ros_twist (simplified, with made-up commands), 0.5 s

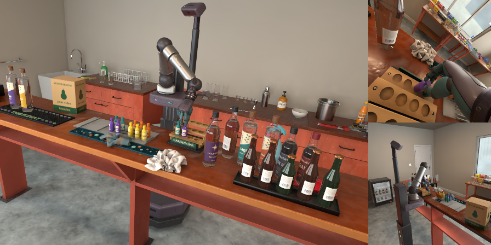R 507 346 140, 0 0 -100, 99 -13 0, 9, tips 15 33 124, 25 57 126, 5 59 125, -10 43 56, -22 42 52. Base. Camera 1826 819 674, -88 -32 -35, -37 92 9

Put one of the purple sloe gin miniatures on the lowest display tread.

twist: {linear: {x: 0.000, y: 0.000, z: 0.000}, angular: {x: 0.00, y: 0.00, z: 0.00}}
gripper: {position: 0.028}
thumb: {thumb_x: -0.001, thumb_y: -0.030, thumb_z: 0.002}
index: {index_x: 0.002, index_y: 0.031, index_z: 0.002}
middle: {middle_x: -0.001, middle_y: 0.027, middle_z: 0.002}
ring: {ring_x: 0.000, ring_y: -0.002, ring_z: 0.005}
little: {little_x: -0.001, little_y: 0.001, little_z: 0.005}
cmd_vel: {linear: {x: 0.000, y: 0.000}, angular: {z: 0.000}}
